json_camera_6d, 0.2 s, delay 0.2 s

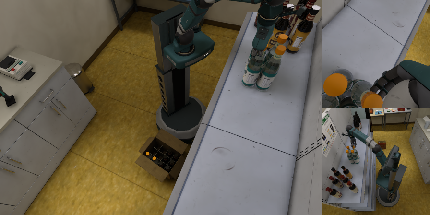R 414 -249 828, 43 -1 90, -41 89 20, 34, tips 15 22 124, 22 71 125, 4 70 124. Base. Camera 2104, -10 -52 -85
{"arm": {"position": [0.414, -0.249, 0.828], "rotation": [0.804, 0.454, -0.384, -0.405, 0.891, 0.204], "gripper": 0.034, "thumb": [0.015, 0.022, 0.124], "index": [0.022, 0.071, 0.125], "middle": [0.004, 0.070, 0.124]}, "base": [0.000, 0.000, 0.000]}

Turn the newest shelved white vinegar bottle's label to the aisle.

{"arm": {"position": [0.414, -0.249, 0.829], "rotation": [0.804, 0.456, -0.380, -0.407, 0.890, 0.206], "gripper": 0.044, "thumb": [0.014, 0.015, 0.124], "index": [0.022, 0.077, 0.125], "middle": [0.004, 0.075, 0.124]}, "base": [0.000, 0.000, 0.000]}
